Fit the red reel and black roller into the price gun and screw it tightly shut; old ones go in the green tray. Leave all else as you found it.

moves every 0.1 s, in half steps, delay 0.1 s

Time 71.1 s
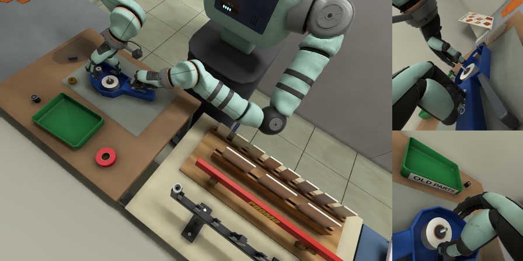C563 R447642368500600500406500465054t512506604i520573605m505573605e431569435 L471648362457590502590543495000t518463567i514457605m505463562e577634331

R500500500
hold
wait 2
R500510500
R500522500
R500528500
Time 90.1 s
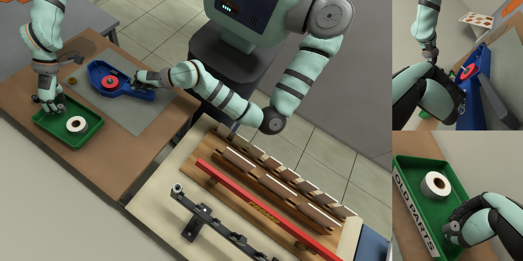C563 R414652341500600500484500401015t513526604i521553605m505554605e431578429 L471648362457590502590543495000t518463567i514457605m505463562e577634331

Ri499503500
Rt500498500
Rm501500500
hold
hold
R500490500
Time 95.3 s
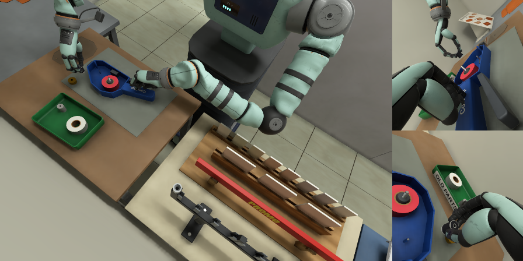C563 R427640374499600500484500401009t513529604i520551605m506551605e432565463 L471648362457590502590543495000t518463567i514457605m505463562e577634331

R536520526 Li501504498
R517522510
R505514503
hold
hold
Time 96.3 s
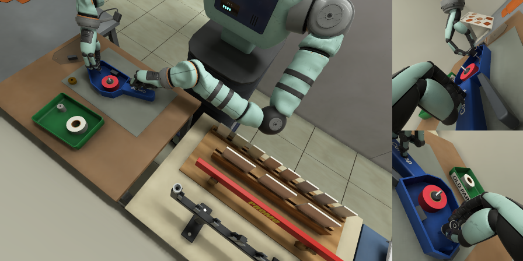C563 R435645381500600499484499401009t513529604i520551605m506551605e434566468 L471648362457590502590543495000t518463567i514457605m505463562e577634331

R500508500499500502500
R498510499
R500510500
R500510500
R500508500
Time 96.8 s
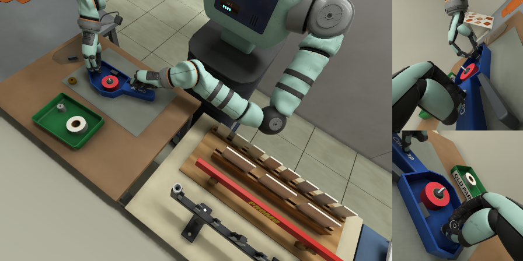C563 R435648381499600498484498401009t513529604i520551605m506551605e433567468 L471648362457590502590543495000t518463567i514457605m505463562e577634331

R501508498
R501510498m499492496
R500508500
R500506500
hold
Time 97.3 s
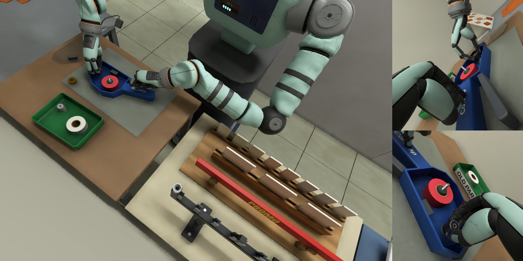C563 R435651381499600498484498401009t513529604i520551605m505550605e433569467 L471648362457590502590543495000t518463567i514457605m505463562e577634331

hold
Rt501511497i499495499m500495498
Rt500504499i500498499m500498499 Li500503499
Rt500499500i500501500m500501500
Rt500499500i500501500m500501500
Rt500498500i500502500m500502500
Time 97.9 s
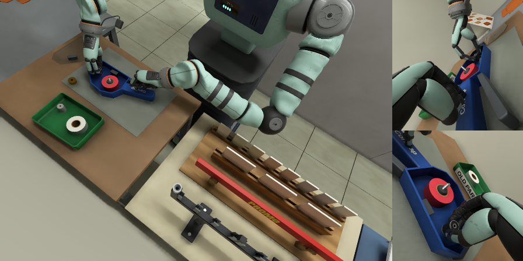C563 R435651381499600498484498401011t513528604i520552605m505551605e433569467 L471648362457590502590543495000t518463567i514457605m505463562e577634331

Rt500498500i500502500m500502500
Ri500502500m500502500
hold
R500496500t500497500i500502500m500503500
R500486500t500497500i500502500
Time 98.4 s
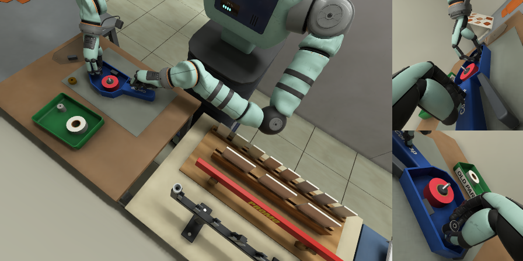C563 R435651381499600498484498401016t513525604i520554605m505554605e433569467 L471648362457590502590543495000t518463567i514457605m505463562e577634331

R497474501500498500500
R483462509500492500500t500498500m500501500
R468456519503484499500t500499500
R450472526503474499500
R435492532501466498500
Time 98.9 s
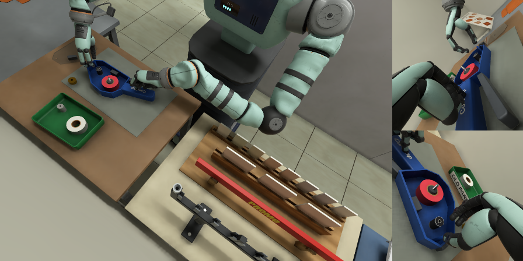C563 R430643384499600499493499400022t513522604i520556605m505556605e435564471 L471648362457590502590543495000t518463567i514457605m505463562e577634331

R430502533501464498500 Li501504498
R433504532500464500500
R438508531500466500500
R444514528500468500500
R465522517500480500500
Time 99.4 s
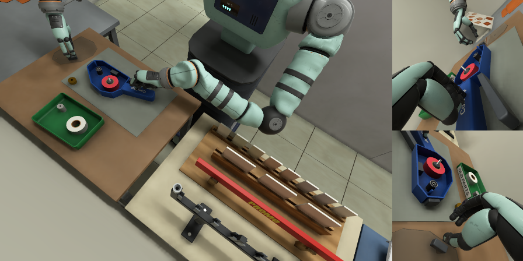C563 R411644393501600499526499403022t513522604i520556605m505557605e434567472 L471648362457590502590543495000t518463567i514457605m505463562e577634331

R485524505500492500500e495510485
R496514502
hold
hold
hold
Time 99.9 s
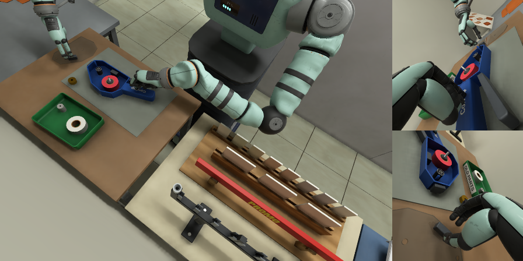C563 R408649395501600499532499405022t513522604i520556605m505557605e433570469 L471648362457590502590543495000t518463567i514457605m505463562e577634331

R502508501502498501500
R502520504502496501500t500502500i500498500m500498500
R502524501t500504500i500496500m500496500
R501522498
R500514500t500504500i500496500m500496500
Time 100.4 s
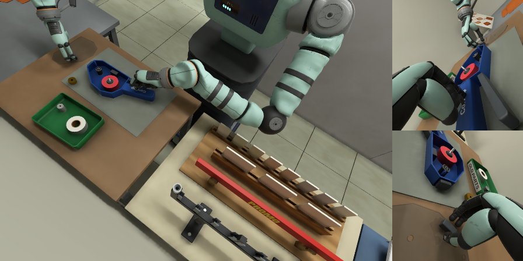C563 R408653395500600500534500406017t513524604i520554605m505554605e432572468 L471648362457590502590543495000t518463567i514457605m505463562e577634331

Rt500502500i499499500m500499500 Li500503499
Rt501509498i499496499m500496499
Rt500503500i500497500m500497500
Rt500501500i500496500m500496500
Rt500504499i499498499m500498499
Rt501514495i499495498m500495497
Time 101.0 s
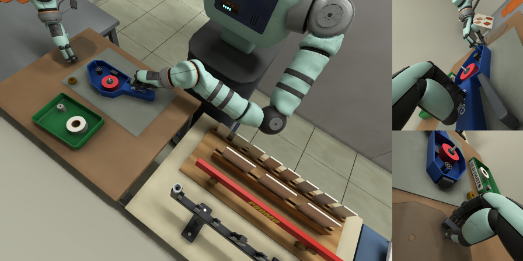C563 R408654395500600500534500406009t513528604i520550605m505550605e432573467 L471648362457590502590543495000t518463567i514457605m505463562e577634331

Rt503523490i498492496m500492495
hold
Ri498490496m499490495
hold
Rt502520492
Ri499489496m500490496
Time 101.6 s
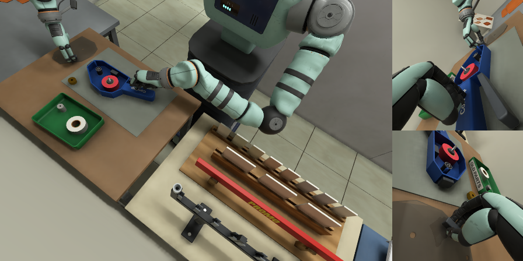C563 R408654395500600500534500406006t513531603i519550605m505550604e432573467 L471648362457590502590543495000t518463567i514457605m505463562e577634331

hold
R501496498
R501488498
R500482500502504501500
R500486500502530501500
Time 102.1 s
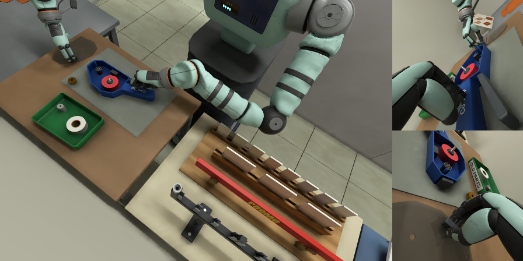C563 R408654395500600500534500406007t513531604i520550605m506550605e432572467 L471648362457590502590543495000t518463567i514457605m505463562e577634331

R502496501500558500500
R502498501500564500500
R502498501500560500500
R501498498500556500500
R501498498500550500500
